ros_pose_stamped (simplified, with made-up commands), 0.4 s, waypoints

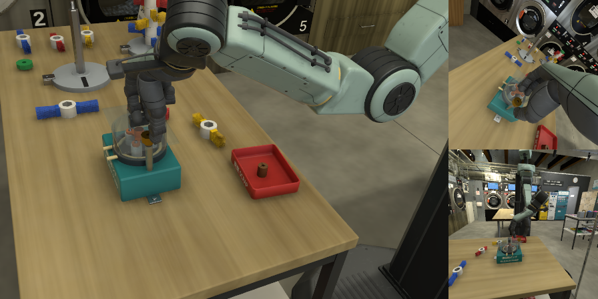R 685 -134 155, 0 -4 -100, 6 -100 4, 42, tips 19 25 148, 30 87 150, 8 87 150, -13 48 79. Camera 837 472 567, -35 -72 -59, -92 39 8
pose: {position: {x: 0.6848, y: -0.1341, z: 0.1554}, orientation: {x: 0.999, y: 0.030, z: 0.000, w: 0.022}}
gripper: {position: 0.0423}
thumb: {thumb_x: 0.0191, thumb_y: 0.0254, thumb_z: 0.1485}
index: {index_x: 0.0304, index_y: 0.0867, index_z: 0.1498}
middle: {middle_x: 0.0078, middle_y: 0.0869, middle_z: 0.1498}
ring: {ring_x: -0.0132, ring_y: 0.0481, ring_z: 0.0789}

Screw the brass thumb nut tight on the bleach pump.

pose: {position: {x: 0.6498, y: -0.1269, z: 0.2026}, orientation: {x: 0.983, y: 0.183, z: 0.004, w: 0.022}}
gripper: {position: 0.0422}
thumb: {thumb_x: 0.0190, thumb_y: 0.0256, thumb_z: 0.1485}
index: {index_x: 0.0304, index_y: 0.0871, index_z: 0.1498}
middle: {middle_x: 0.0078, middle_y: 0.0873, middle_z: 0.1499}
ring: {ring_x: -0.0132, ring_y: 0.0481, ring_z: 0.0791}
